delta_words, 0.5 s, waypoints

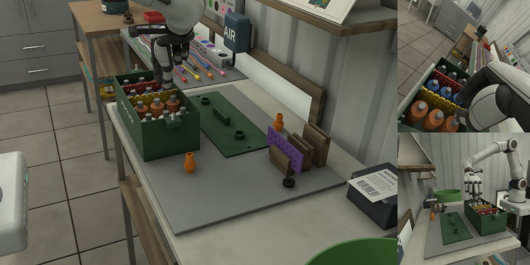R -92 441 995, -1 99 11, -29 -11 95, 12, tips 21 50 176, 33 83 178, 9 84 177, -14 57 87, -31 57 78. Base. Camera 612, 0 52 85, 100 0 0

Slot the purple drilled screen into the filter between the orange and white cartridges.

R right 117 up 4 near 77 cw 34 open 1t500500500i501501500m500500500r500500507l502498506 B500500500
